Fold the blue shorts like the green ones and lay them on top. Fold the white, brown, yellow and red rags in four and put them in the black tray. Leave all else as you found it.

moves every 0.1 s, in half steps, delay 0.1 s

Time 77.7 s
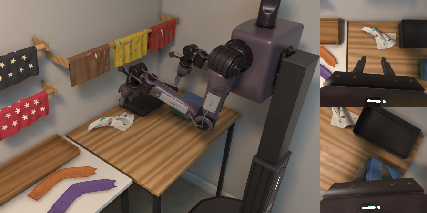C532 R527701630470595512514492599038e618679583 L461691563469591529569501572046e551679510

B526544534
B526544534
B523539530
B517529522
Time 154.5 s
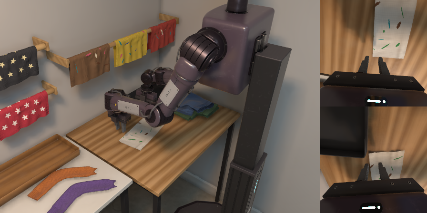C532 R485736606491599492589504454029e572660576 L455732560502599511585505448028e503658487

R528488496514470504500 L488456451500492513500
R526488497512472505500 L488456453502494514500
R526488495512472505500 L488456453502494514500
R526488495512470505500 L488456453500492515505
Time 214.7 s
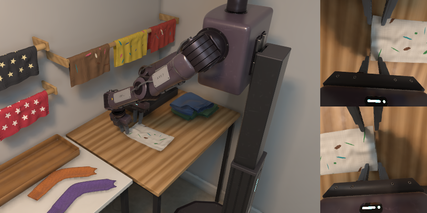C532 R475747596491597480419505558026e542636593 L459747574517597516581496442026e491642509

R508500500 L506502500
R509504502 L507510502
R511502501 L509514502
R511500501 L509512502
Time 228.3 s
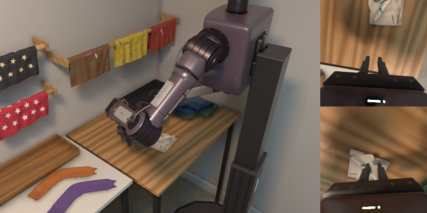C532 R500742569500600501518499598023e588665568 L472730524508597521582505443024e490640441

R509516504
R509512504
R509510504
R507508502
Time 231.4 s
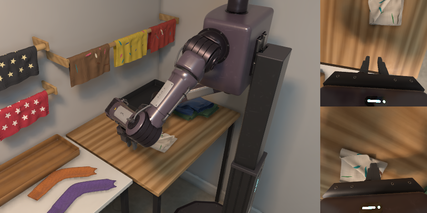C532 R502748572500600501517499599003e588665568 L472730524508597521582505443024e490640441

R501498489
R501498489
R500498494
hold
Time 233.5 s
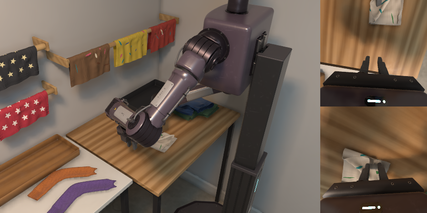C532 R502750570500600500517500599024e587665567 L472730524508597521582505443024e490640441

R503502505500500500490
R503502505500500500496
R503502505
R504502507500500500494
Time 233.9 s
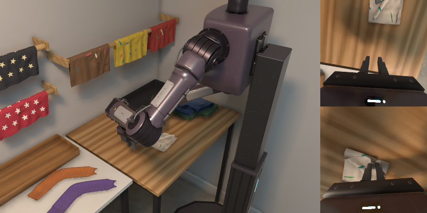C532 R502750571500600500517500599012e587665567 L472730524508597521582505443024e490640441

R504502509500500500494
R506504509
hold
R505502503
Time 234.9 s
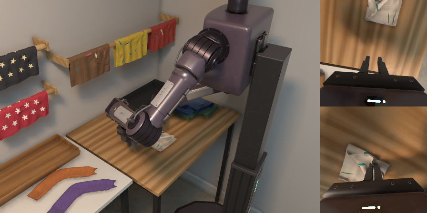C532 R502749571500600501515499599004e588665568 L472730524508597521582505443024e490640441

R504480484511484501495
R506480484511480503500 L502498500
R504482484511478503500
R505484486511478503500
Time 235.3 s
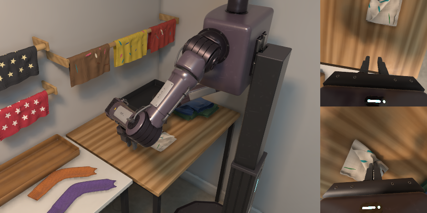C532 R503745568498600509502491600002e590665572 L472730524508597521582505443024e490640441

R505484486511478503500
R505484486512478505500
R505484486510480506500
R507486488509482504500
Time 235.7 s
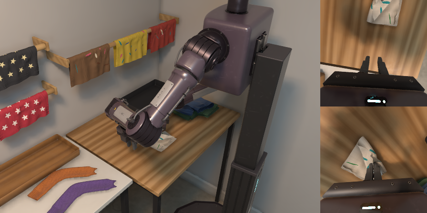C532 R504742565493598517486482597002e592665579 L472730524508597521582505443024e490640441

R507488488509484504500
R504492491507488504500
R503494495503492503500
R504498499500494502500
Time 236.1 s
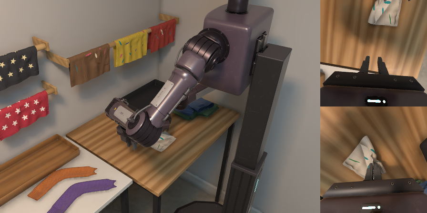C532 R504740562488597522476476594002e592664584 L472730524508597521582505443024e490640441

R504500501500498500500
hold
R502498500
hold
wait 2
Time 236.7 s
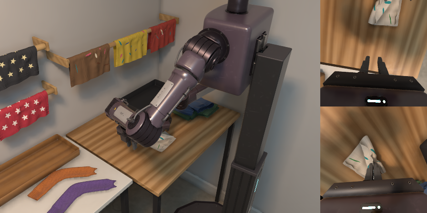C532 R504740562487597522475476594002e592664585 L472730524508597521582505443024e490640441

R501502504498504500500
R500504506496508499500
R498506509493514496500
R497508511490518494500
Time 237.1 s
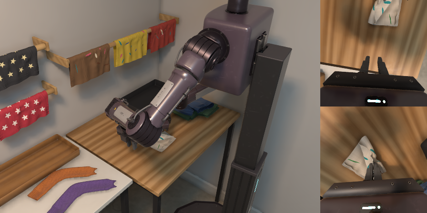C532 R504740563489597520479478595002e592664584 L472730524508597521582505443024e490640441

R497510513489520497500
R499512515489520497500
R498510515489520497500
R499510515489522497500
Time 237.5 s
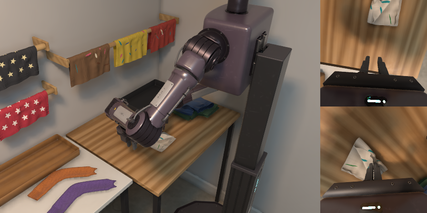C532 R503743566495599513494487599002e592665577 L472730524508597521582505443024e490640441

R499510515489522497500
R499512515489520497500
R499512515491518498500
R501510514492516500500
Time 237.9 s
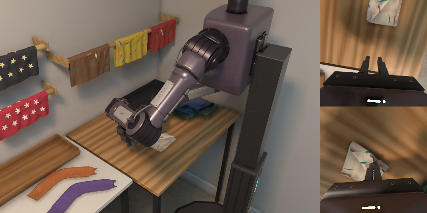C532 R502746569500600504509496599002e590665571 L472730524508597521582505443024e490640441

R501508514494512500500
R501506512496506501500
R500502506
R502502501500502500500
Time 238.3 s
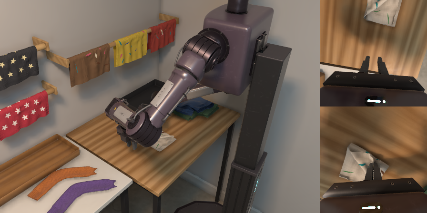C532 R502748572500600500517500599002e589665568 L472730524508597521582505443024e490640441

hold
hold
R502498500500500500511
R502496500498500500500
hold
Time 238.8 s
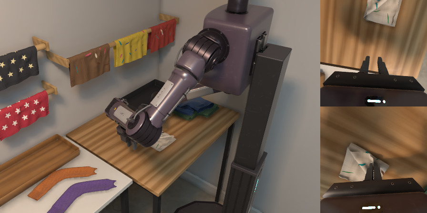C532 R502748572500600501517499599002e588665568 L472730524508597521582505443024e490640441

hold
hold
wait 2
R499500504
R498502507
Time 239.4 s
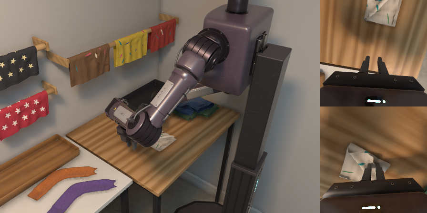C532 R502748572500600500517500599013e588665568 L472730524508597521582505443024e490640441

R499506504
R502508501
hold
R502500500500500500494
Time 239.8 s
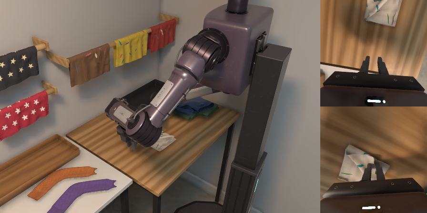C532 R501749573500600500517500599013e587665568 L472730524508597521582505443024e490640441

R502500500500500500494
R501500498500500500494
hold
R502498500500500500495
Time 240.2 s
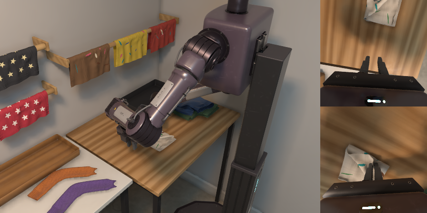C532 R501749572500600500517500599004e587665568 L472730524508597521582505443024e490640441

hold
hold
hold
hold
hold
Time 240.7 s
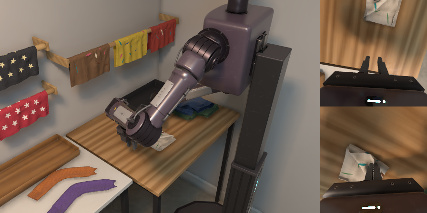C532 R501749572500600500517500599002e587665568 L472730524508597521582505443024e490640441

hold
R503494497502498501500
R506488492504494501500
R507486488506488500500
R507484486508486500500
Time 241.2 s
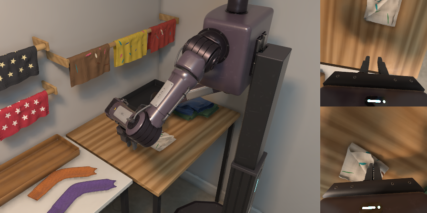C532 R501747571500600502514498599002e588665569 L472730524508597521582505443024e490640441

R506486490509486502500
R504488493507486502500
R505492495504490501500
R503494495502494501500
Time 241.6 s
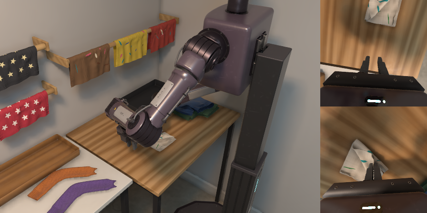C532 R502745569498600508503492600002e590665572 L472730524508597521582505443024e490640441

R501498498502496500500
hold
hold
hold
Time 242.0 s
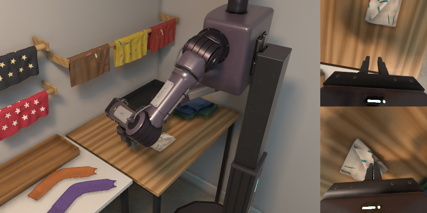C532 R502745568499600509501491600002e590665573 L472730524508597521582505443024e490640441

hold
R500502508496508499500
R498506515491518498500
R498510515487520499500
R500510516488520501500
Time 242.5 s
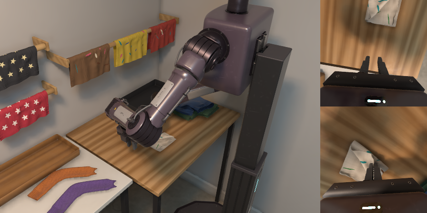C532 R502745570500600506508494600002e589665571 L472730524508597521582505443024e490640441

R501506512494514501500
R501502506498504500512
R501500504
hold
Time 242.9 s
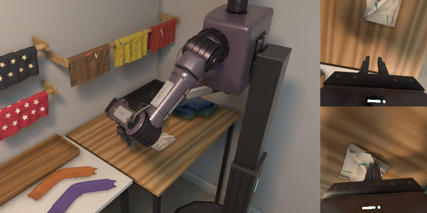C532 R501747572500600500518500598002e588665568 L472730524508597521582505443024e490640441

hold
hold
hold
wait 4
R500484502498494500505
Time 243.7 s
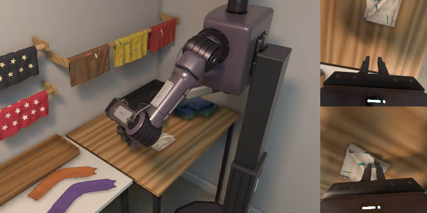C532 R501747573500600500517500598014e587665568 L472730524508597521582505443024e490640441

R499472502494488501507
R496474501490480500500
R494482501487474499508
R490488502489472499500
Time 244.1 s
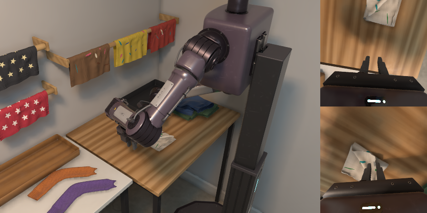C532 R500743573500600496508504600014e588665567 L472730524508597521582505443024e490640441

R490492502489472499503
R492494502487472499500
R492494502489474499500
R496496501494484500500
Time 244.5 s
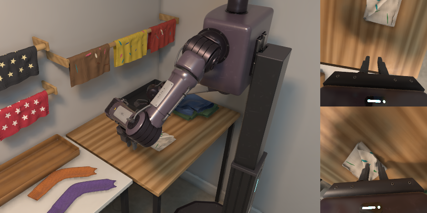C532 R498741573503599487487513598024e583664565 L472730524508597521582505443024e490640441

Re486498512
hold
R503498503500500500500e490498519
R500498500496490499500e478494518
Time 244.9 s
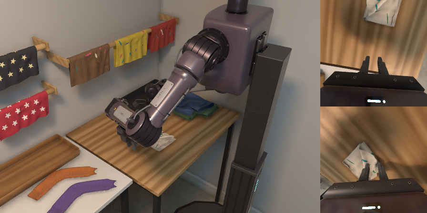C532 R497741573504599485480516597024e580664567 L472730524508597521582505443024e490640441

R496496501491480498500
R494496501492482500500e470492512
R498498500e478494518
Re484496520
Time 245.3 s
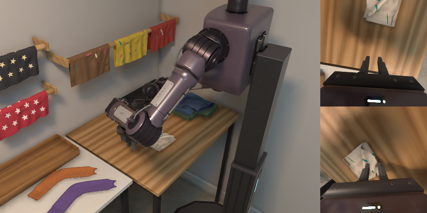C532 R496740573507598481469520593024e575662570 L472730524508597521582505443024e490640441

R504498501500500500500e485494522
R502498501498494499503e478492520
R496498501491482498500e464486519
R492500500489474497500
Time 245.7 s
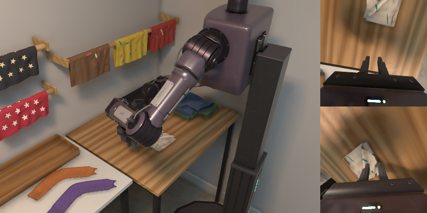C532 R496741574508598480467521592024e573661574 L472730524508597521582505443024e490640441

R492498502491470496500
R496500501491470496500
R496504501490472494500
R496504501492474494500
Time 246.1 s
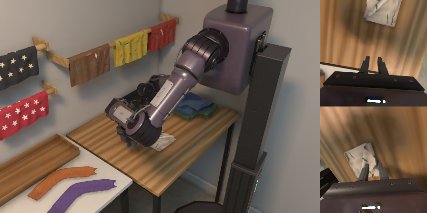C532 R494741574516596475449529581027e563657577 L472730524508597521582505443024e490640441

R498504500493476496500
R498504500493480496500
R500502500495486497500
R502500501498492499500
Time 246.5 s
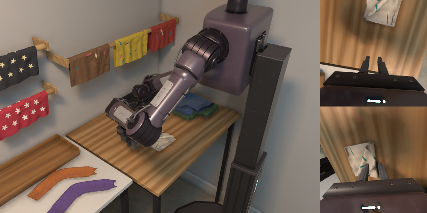C532 R492742574525593473437537568027e553650581 L472730524508597521582505443024e490640441

R504500501500496500500
hold
hold
hold
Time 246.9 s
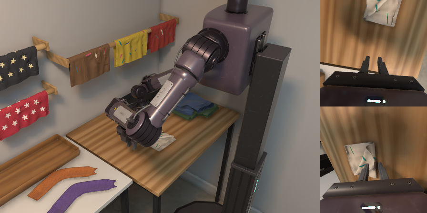C532 R492743574527593473434538565027e551649582 L472730524508597521582505443024e490640441

hold
hold
R504496501
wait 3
R508504500
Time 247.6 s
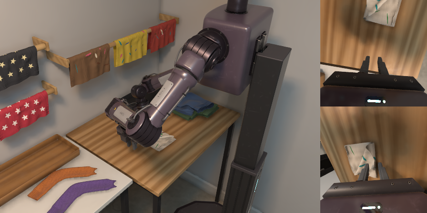C532 R492743574526593473434537566027e551649582 L472730524508597521582505443024e490640441

R512512499
R514514499
R513512501
R508508500
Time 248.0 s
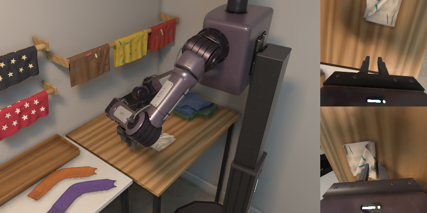C532 R494745574527593473434538566027e552649582 L472730524508597521582505443024e490640441

hold
R504500499
R504498499500500500473
hold
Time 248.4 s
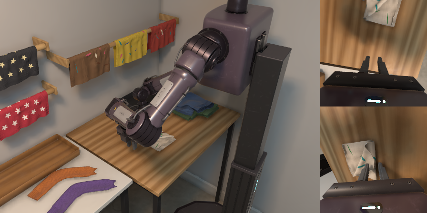C532 R494747574527593473434538565027e552649582 L472730524508597521582505443024e490640441

hold
hold
hold
hold
hold
